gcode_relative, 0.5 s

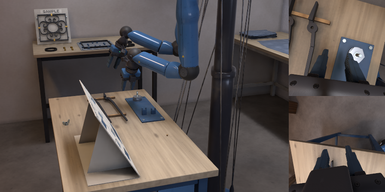R 533 -201 155, 41 1 -91, -72 -60 -34, 40. L 388 15 97, 27 -34 -90, -84 -53 -5, 40. Base. Camera -63 1908 747, 17 -92 -34, -98 -18 0

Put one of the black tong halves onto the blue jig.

T1 G91 G1 X0.6 Y0.4 Z0.1
T2 G91 G1 X105.1 Y53.2 Z-23.8 A-0.9 B1.2 C1.8 S39.7
